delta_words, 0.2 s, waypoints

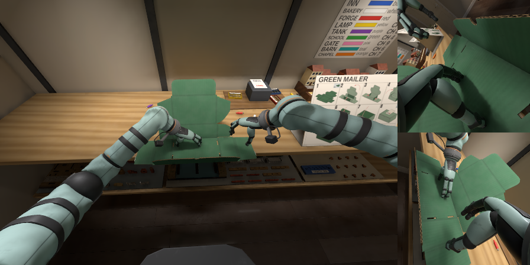R 157 401 355, -9 100 0, -70 -7 71, 57, tips 13 5 105, 18 74 106, 3 74 106. L -43 500 399, 1 99 15, -100 2 -5, 81, tips 13 10 102, 18 -89 104, 3 -90 105. Base. Head -3 39. Camera 1363, 0 73 69, 100 -1 0

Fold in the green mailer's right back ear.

R right 13 down 10 away 17 tipnear 8 cw 9 tipleft 12 open 1t500500500i500500500m500500500 L left 1 down 10 away 1 tipnear 1 ccw 1 close 8t502496500i500500500m501507502 B500500500
